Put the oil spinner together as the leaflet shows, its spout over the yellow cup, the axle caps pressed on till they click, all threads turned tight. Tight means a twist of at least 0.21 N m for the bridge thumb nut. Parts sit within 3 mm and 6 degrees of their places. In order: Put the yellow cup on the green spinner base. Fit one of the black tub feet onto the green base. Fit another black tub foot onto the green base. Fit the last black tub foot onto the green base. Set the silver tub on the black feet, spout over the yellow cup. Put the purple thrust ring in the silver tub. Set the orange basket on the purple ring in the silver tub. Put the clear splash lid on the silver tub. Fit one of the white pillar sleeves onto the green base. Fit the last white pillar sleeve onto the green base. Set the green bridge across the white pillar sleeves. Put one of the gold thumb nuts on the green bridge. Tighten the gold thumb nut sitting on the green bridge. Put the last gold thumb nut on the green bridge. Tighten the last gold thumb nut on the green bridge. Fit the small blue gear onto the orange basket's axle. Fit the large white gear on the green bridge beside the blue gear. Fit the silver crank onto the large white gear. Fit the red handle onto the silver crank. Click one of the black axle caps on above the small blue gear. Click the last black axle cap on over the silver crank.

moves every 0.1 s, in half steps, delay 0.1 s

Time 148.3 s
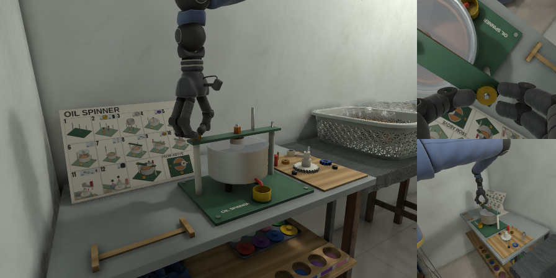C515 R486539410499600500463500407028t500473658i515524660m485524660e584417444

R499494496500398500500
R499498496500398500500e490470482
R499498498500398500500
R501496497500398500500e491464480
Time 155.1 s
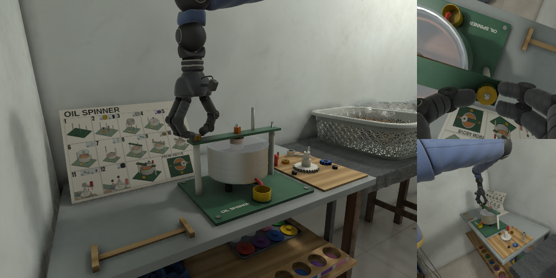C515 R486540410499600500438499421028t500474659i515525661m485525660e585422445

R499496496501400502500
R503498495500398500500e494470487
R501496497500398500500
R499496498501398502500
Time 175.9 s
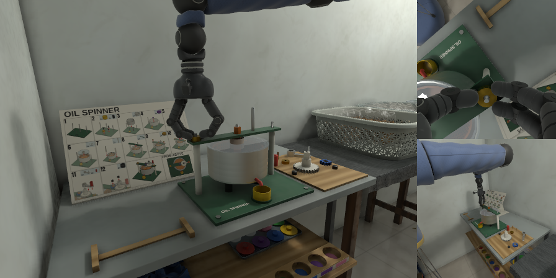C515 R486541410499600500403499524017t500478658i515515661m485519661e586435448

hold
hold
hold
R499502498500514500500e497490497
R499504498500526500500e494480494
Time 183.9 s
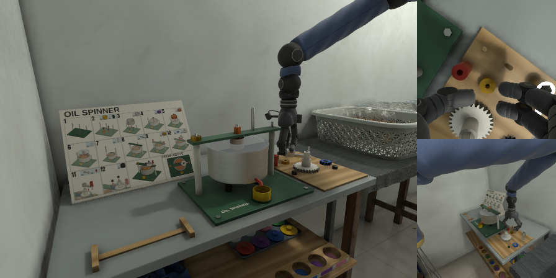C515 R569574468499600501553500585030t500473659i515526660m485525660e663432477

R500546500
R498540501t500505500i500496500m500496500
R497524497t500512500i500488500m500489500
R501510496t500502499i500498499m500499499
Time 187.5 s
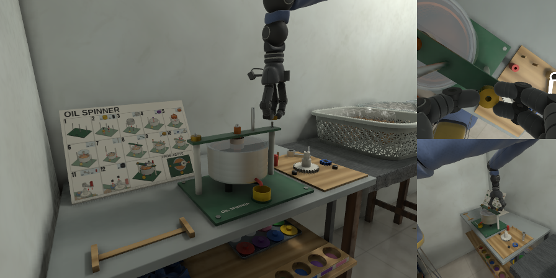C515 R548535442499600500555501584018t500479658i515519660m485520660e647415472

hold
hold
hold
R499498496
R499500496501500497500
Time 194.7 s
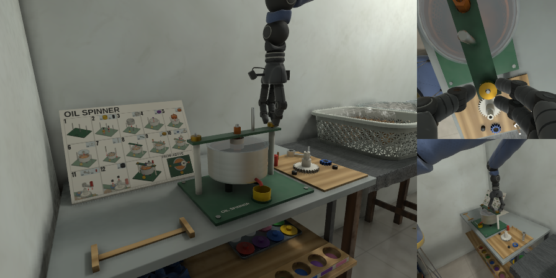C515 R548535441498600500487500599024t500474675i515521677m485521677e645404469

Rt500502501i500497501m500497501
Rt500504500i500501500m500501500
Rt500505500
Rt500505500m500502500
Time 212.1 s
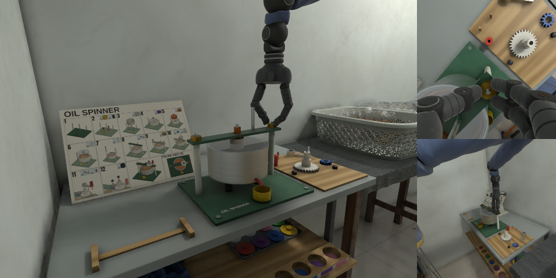C515 R548535442498600500587502451013t500482675i515516677m485517678e646411471

R501502496500600500500
R501502497500600500500e509524508
R501502497498600501500
R501502496500600500500e504522505
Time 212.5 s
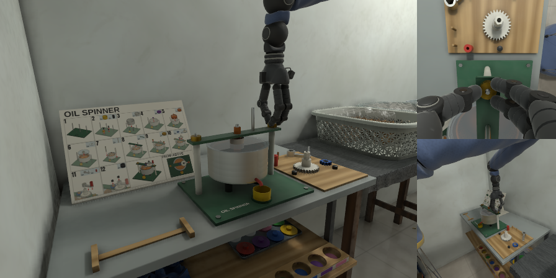C515 R548535443499600500531501405013t500481675i515516677m485517677e647415472

R501502496500598500500
R501502496500598500500e504522505
R501502496498600501500
R501502496498600501500e503520503
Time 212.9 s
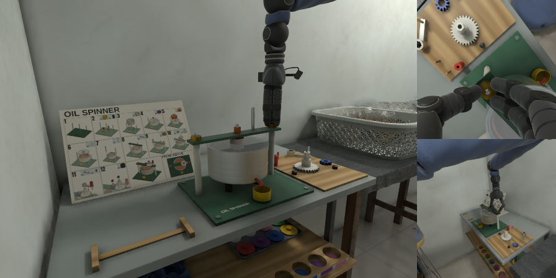C515 R549535442499600500460500408013t500481675i515516677m485517677e648419473

R501502496499600498500
R501502496499600498500
R501502496500600500500e506522504
R501502496500600500500
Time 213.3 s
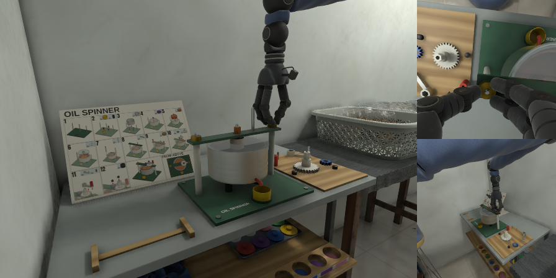C515 R549535442499600500409499459012t500481676i515515677m485516677e648422474

R501502496500600500500e503520503
R501502496500600500500
R501502496500596500500t500502500m500499500e501516502
R501502496500576500500t500501500e500500500
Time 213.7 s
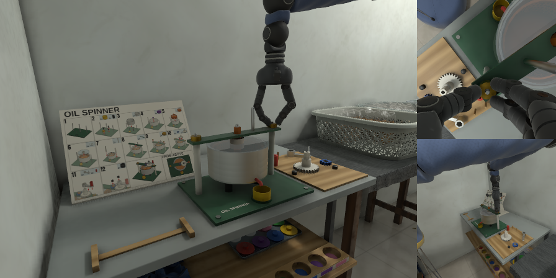C515 R549535442499600500405499530012t500481676i515515677m485516677e649425474

R501502496500552500500t500499500i500501500m500501500
R501498496500520500500t500498500i500502500m500502500
R501496497500494500500t500496500i500504500m500503500
R501496497500472500500t500495500i500505500m500504500e502494499
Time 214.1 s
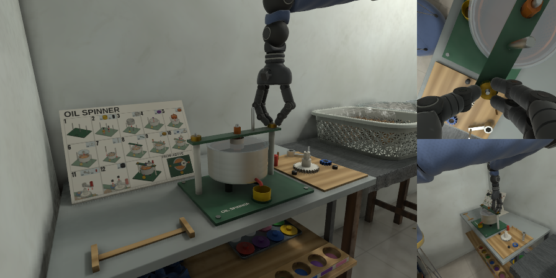C515 R549535442499600500423499564014t500480676i515516677m485517677e649425474

R501496497500454500500m500504500
R501494497500432500500t500499500e502490499
R501496497500412500500t500499500i500504500m500503500
R499498498501404502500t500499501i500503501e501486497
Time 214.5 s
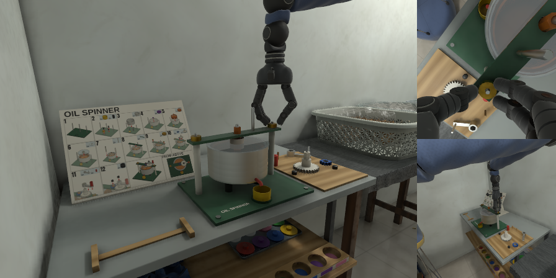C515 R549535442499600500407499536023t500475676i515521677m485521677e649423474

R499498498501402502500i500503501m500502501
R500496500502402499500
R499496498502402499500e495488497
R499498498500400500500i500501500m500501500
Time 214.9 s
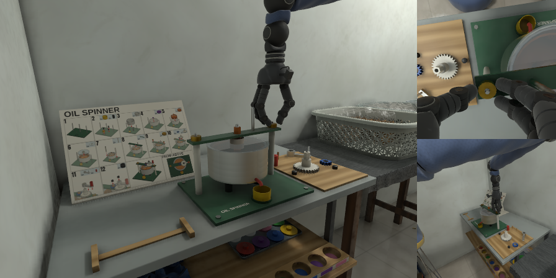C515 R549535442499600500406499465027t500474677i515524678m485524678e648420474

R499496498500400500500e497486497
R499496498501402502500
R497496499501402502500e496482495
R499498498502402499500
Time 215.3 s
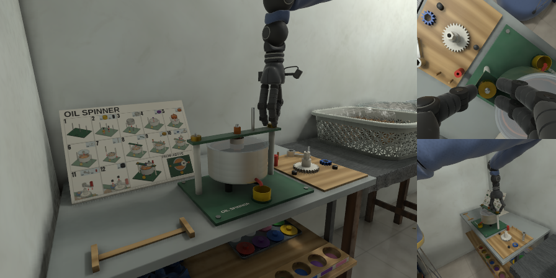C515 R548535442499600500454499411028t500474677i515524678m485525678e648416473

R497496497503402501500
R499498496501402502500e501488497
R501498496501402502500
R499496496501402502500e501484497
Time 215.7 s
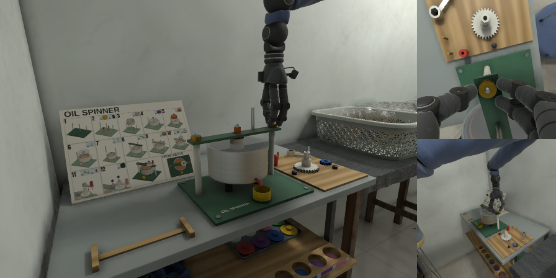C515 R548535442498600500525500403028t500474677i515525678m485525678e647412472

R499496496501404504500
R501496496500404506500e512486498
R501498496500404506500
R501496497501406508500
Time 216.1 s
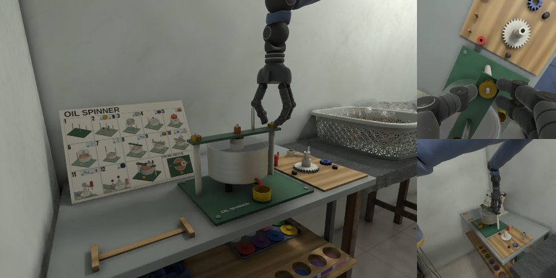C515 R548535442496600499583502444028t500474677i515525678m485525678e647408471

R501498496503406509500e520494502
R501498496503406509500
R501496496504406507500
R501496496506404506500e503484495
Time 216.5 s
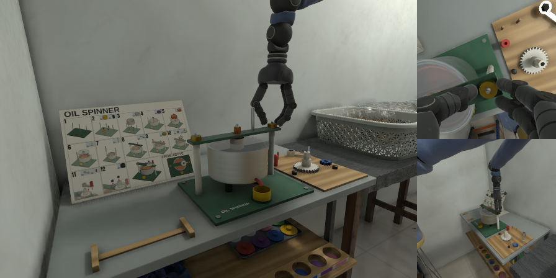C515 R548535442492600497599508511028t500474677i515525678m485525678e651406471

R501496496508402504500
R501496496509402501500
R501496496508402499500e477476489
R501498496509402497500
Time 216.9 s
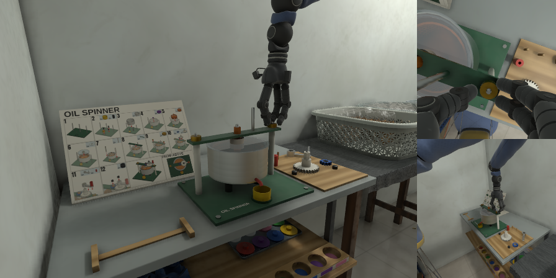C515 R548535442493600497560507580028t500474677i515525678m485525678e648400468

R501498496509402495500
R503498497507404496500t500503500i500497500m500497500
R503500497505422496500t500505500i500495500m500495500e484500495
R501502497503446497500t500505500i500495500m500495500e491518503
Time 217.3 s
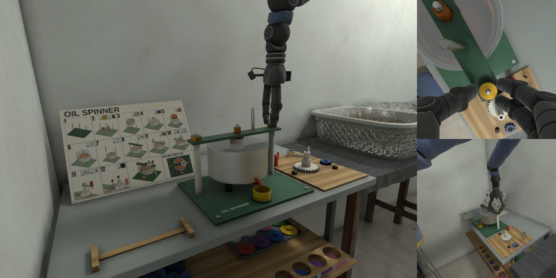C515 R548535441497600499500501600027t500475677i515524678m485524678e643395466

R501502497501472497500t500505500i500495500m500495500
R499500496t500505500i500495500m500495500
Rt500501500i500499500m500499500
Rt500505498i500497499m500497499
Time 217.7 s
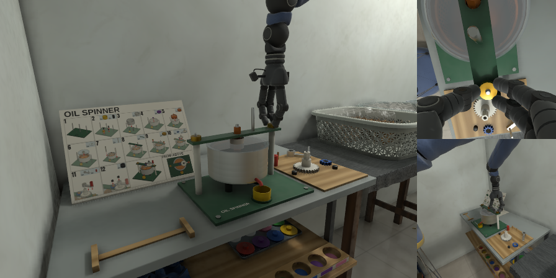C515 R548536441498600500475500597018t500479677i515519678m485520678e642397466

Rt500510496i500493497m500492497
R499500498500506500500t500517493i500487495m500486495
R499498498500514500500t500521490i500483493m500483493
R499498498500530500500m500483493
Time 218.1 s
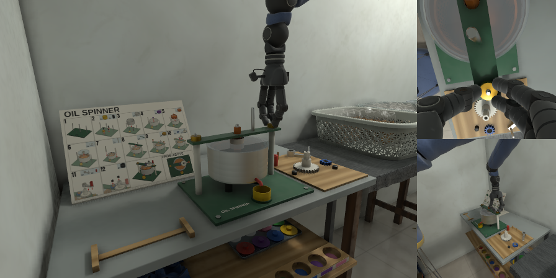C515 R548536441499600500478500598014t500481676i515518678m485519678e642397466

R499500498500546500500t500517493i500487496m500486495
R501504496500566500500t500507498i500491497m500490497
R499504496500586500500t500508497m500490496
R499504496499598498500t500509496i500490496m500489496e501528510
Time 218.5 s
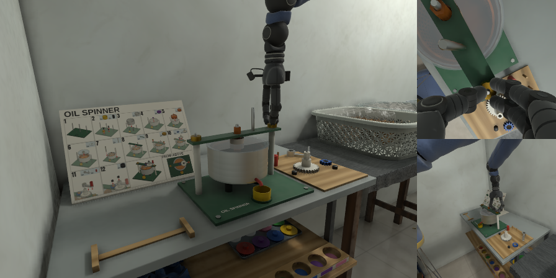C515 R548535442498600500517500599004t500489673i515514677m485516677e643400467

R499504496499602498500
R499504496500602500500t500511495i500489495m500488495
R499504496500600500500e505528509
R499504496500600500500t500512495i500488495m500487495
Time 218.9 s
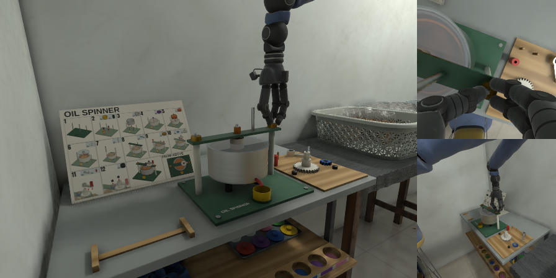C515 R548535442498600500579501562004t500489673i515514677m485516677e644405469

R499504496499602498500
R499504496499602498500e503526508
R501504496500600500500
R501504496500600500500
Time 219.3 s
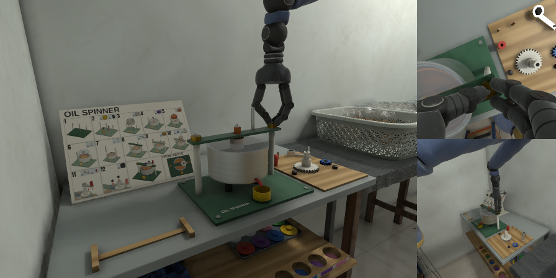C515 R548535442499600500600501493004t500489673i515515677m485516677e645409470

R501504496499600498500e503526508
R501504496497602499500t500510495i500489495
R499504496498602501500m500488495e506522506
R501504496499600498500
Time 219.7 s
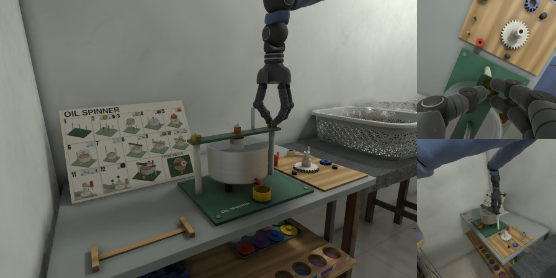C515 R548535443498600500569501428004t500489673i515515677m485516677e647413472

R501504496499600498500
R499504496498602501500
R501504496498602501500e508522506
R499504496498600501500
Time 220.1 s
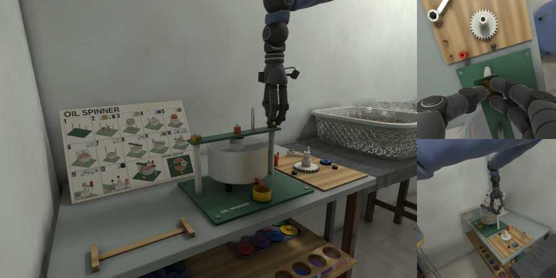C515 R548535443499600501503501400004t500489673i515515677m485516677e648417473

R499504496498600501500
R499504496498598501500e506528506
R499504496498598501500t500512495i500488495m500487495
R499504496498598501500e503520503
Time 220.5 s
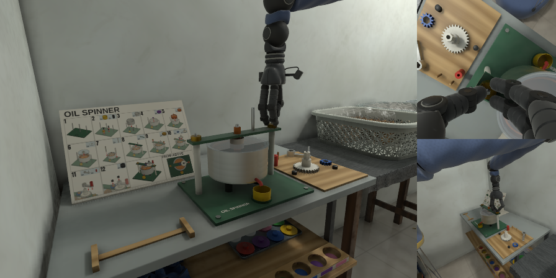C515 R549535442499600500436500423004t500489673i515514677m485516677e648421474

R499504496498596501500
R499504496498596501500
R501504496498598501500e508522504
R501504496501598502500
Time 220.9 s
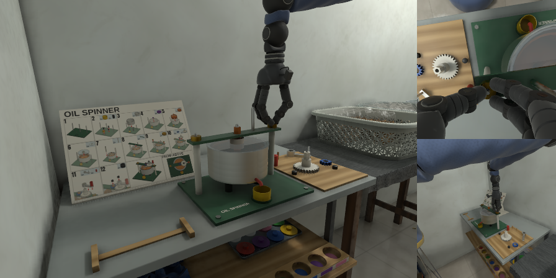C515 R549535442499600500400499492004t500489673i515514677m485515677e648424474

R501504496501596502500
R501506496498596501500t500511495m500488495e510522505
R501506496498582501500t500508496i500491496m500490496e504502501
R501504496500560500500t500498500i500499499m500498498
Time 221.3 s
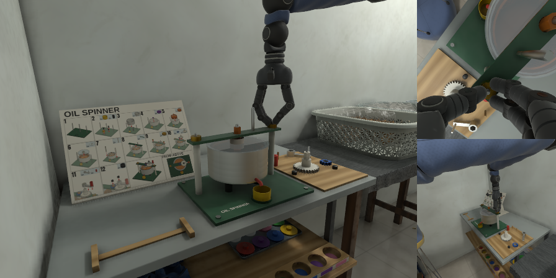C515 R549535442499600500413500550004t500489673i515514677m485516677e649427475

R501502496501530502500t500488502i500508500m500506500
R501498497501502502500t500485503i500510501m500509501
R501496497500478500500t500483504i500511502m500510502e507494502
R503498497500462500500t500487503i500506501m500506501
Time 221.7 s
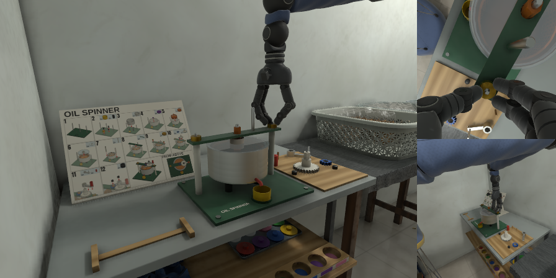C515 R549535442499600500420499559024t500476676i515523677m485523678e649425474

R501496497500440500500t500497501i500502501m500502500
R499496498501420502500t500501500e499492498
R499496498503408501500
R499496498502404499500t500502500e499484498
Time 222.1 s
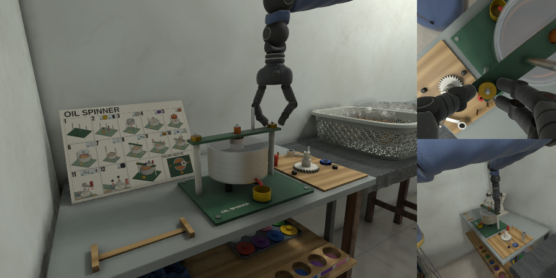C515 R549535442499600500402499518030t500473677i515525678m485525678e649424474

R501498497500404500500
R500496500500404500500e499490498
R500498500500404500500
R497498499501404502500e497486497
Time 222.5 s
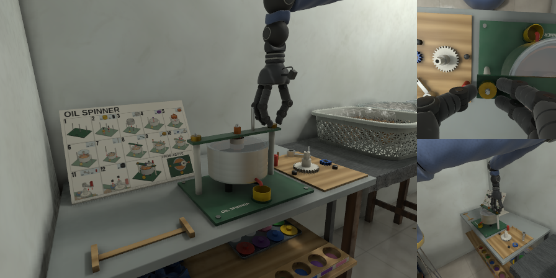C515 R549535442499600500414499448028t500474677i515525678m485525678e649420474

R499498498503404501500
R499496498503404501500
R499496496500404500500e494486496
R499498496500404500500
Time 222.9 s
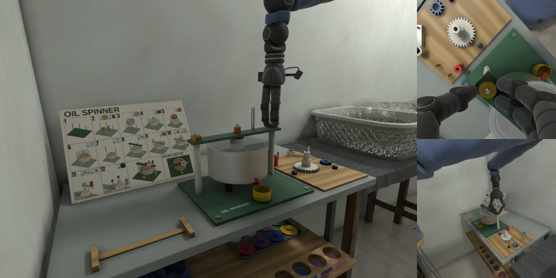C515 R548535442498600500469499405028t500474677i515525678m485525678e648417473

R497496497501404502500
R499496496501404502500e499486496
R499496498501404502500
R499496496501404504500
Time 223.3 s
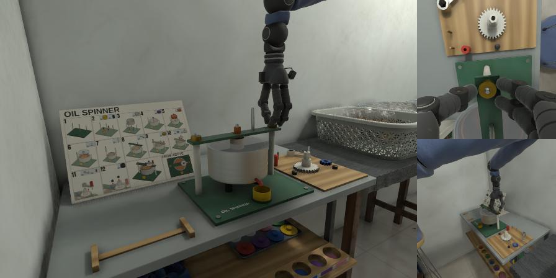C515 R548535442498600499539500408028t500474677i515525678m485525678e647413472

R501498496501404504500e506488498
R501498496502404506500
R499496496501404508500e515488499
R501498497501404508500
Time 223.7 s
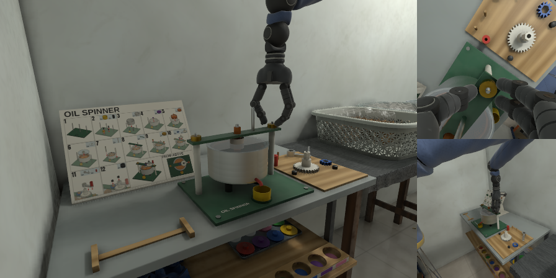C515 R548535442496600499590503456028t500474677i515525678m485525678e648410471

R501496497503404509500
R503498495505404509500e515490499
R501496496504402507500
R500496494506400504500
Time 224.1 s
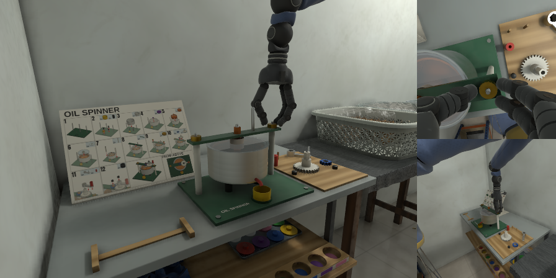C515 R548535442492600497596509526028t500474677i515525678m485525678e651407471

R501496496508400504500e491480492
R501498496509400501500
R500498494509412497500t500505500i500494500m500495500e472488490
R501502496510436491500e468514498
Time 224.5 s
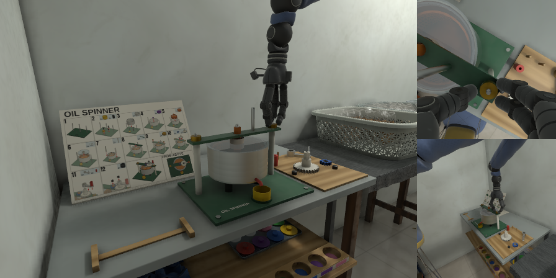C515 R548535442493600497553506585028t500474677i515525678m485525678e649402469

R499504496507462489500t500505500i500494500
Rt500505500i500498500m500499500
Rt500504499i500496499m500498500
Rt500512495i500490496m500491497
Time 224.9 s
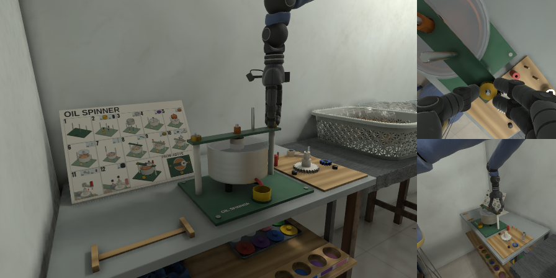C515 R548536441499600500532501595019t500479677i515520679m485521678e643403468

Rt500519491i500483493m500485494
R501500497500504500500t500520491i500482493m500484494
R501500497500510500500t500516493i500485494m500487495
R501500497500522500500t500511496i500490497m500490497
R500504494500538500500t500503499i500494498m500494498
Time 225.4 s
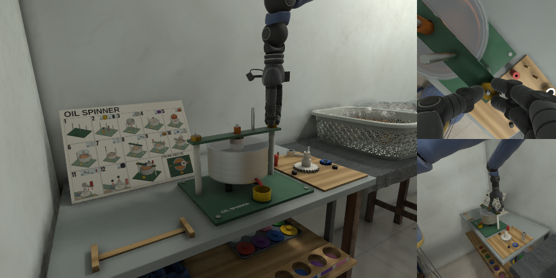C515 R548535442499600500535501594005t500488673i515515677m485516676e644403468

R500504494500558500500t500504499i500493498
R501504496500578500500
R499504496499592498500t500506498i500492497m500492498e503524508
R499504496499598498500
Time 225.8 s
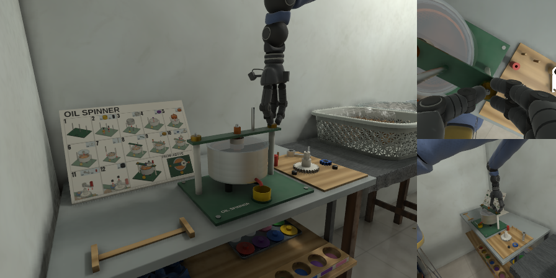C515 R548535442498600500574501567005t500488673i515515677m485516676e644407470

R499504496500600500500t500507497i500491496m500491497
R501504496500600500500e507524508
R501504496498598501500t500509496i500490496m500490496
R499504496500598500500
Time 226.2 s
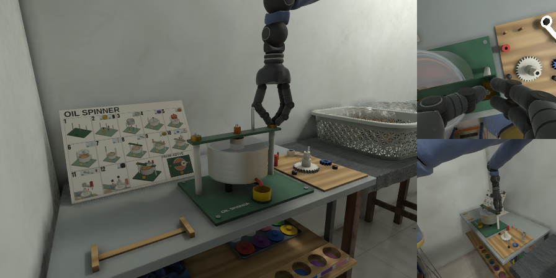C515 R548535442499600500600501510005t500488673i515515677m485516677e645410471

R499504496499600498500t500510495i500489495m500489496e503526508
R499504496497600499500
R499504496498598501500t500512495i500487495m500488496e506524506
R499504496500598500500
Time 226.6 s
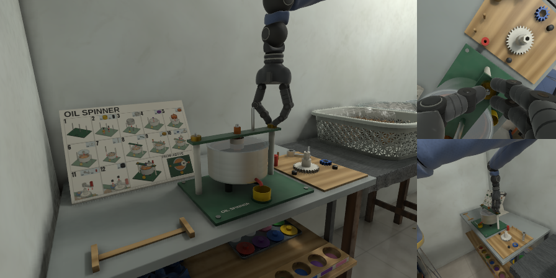C515 R548535442499600500581501442005t500488673i515515677m485516677e646414472

R499504496500600500500t500513494i500486494m500487495
R499504496500600500500e506524506
R499506496498598501500
R499506496498598501500
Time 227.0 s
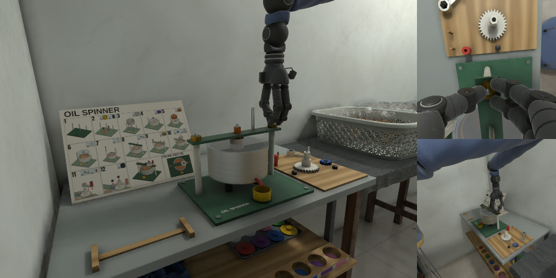C515 R548535442499600501514501401005t500488674i515515677m485516677e648419473

R499504496498600501500e506522504
R499506496498600501500
R499504496498598501500
R499504496498598501500e503522503
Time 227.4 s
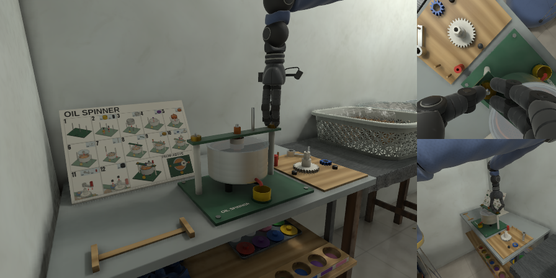C515 R549535442499600500445500416005t500488674i515515677m485516677e648422474

R499506496500600500500
R499504496500600500500
R501504496498600501500e510522505
R501504497499600503500
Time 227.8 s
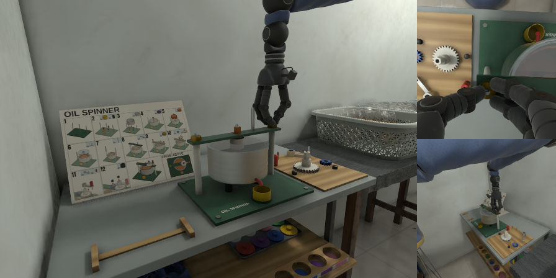C515 R549535442499600501407500464005t500487674i515514677m485516677e648425474

R501504496501598502500e502498499
R501506496500596500500e499484498
R501506496498592501500
R499498498500500500500
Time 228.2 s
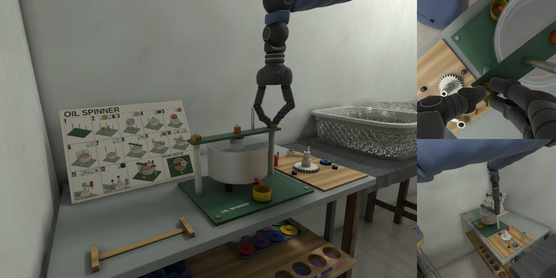C515 R548535441499600500405499533004t500488673i515513676m485516677e648423474

hold
hold
R501498497
hold
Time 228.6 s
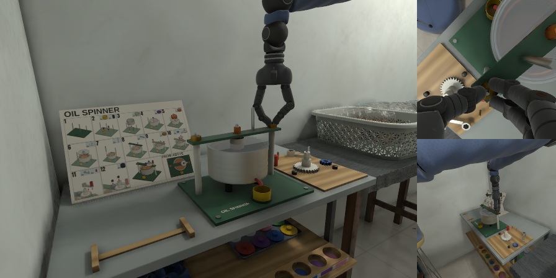C515 R548535441499600500405499532004t500488673i515512676m485516677e648423474

hold
R502500499500508500500e502494499
R502506499501522502500e503478497
R502506499501528502500e501472496
R503506501500526500500e498468494
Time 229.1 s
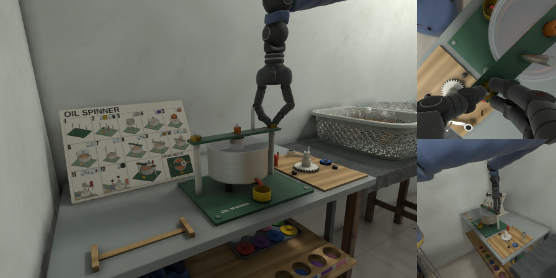C515 R548535441499600500408499539004t500488673i515512676m485516677e648421474

R503506501500520500500
hold
hold
hold
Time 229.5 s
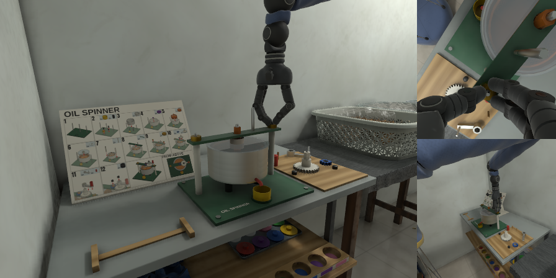C515 R548535441499600500413499550004t500488673i515511676m485517677e647416473

Rt500510496i500493497m500489496
R503504501t500500499i500501499m500497498e500500500
R503502501t500489503i500510502m500505501
Rt500486503i500513502m500507501
Rt500484504i500513502m500509502
